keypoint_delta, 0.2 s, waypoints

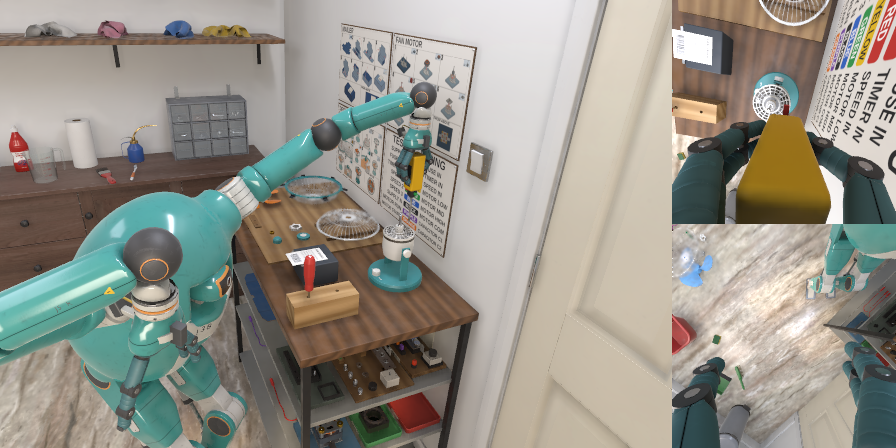R -251 546 536, -11 99 4, 36 0 93, 126, tips 0 -75 146, 12 74 147, -12 74 147. L 243 481 1296, -1 100 0, 86 1 52, 36, tips 0 26 145, 12 -26 146, -12 -27 147. Base. Camera 821, 1 44 90, 100 -3 0

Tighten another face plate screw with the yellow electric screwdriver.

R499500500i500500500m500500500 L483503515487500491511500509t500472489i500524492m500524492 B500500500
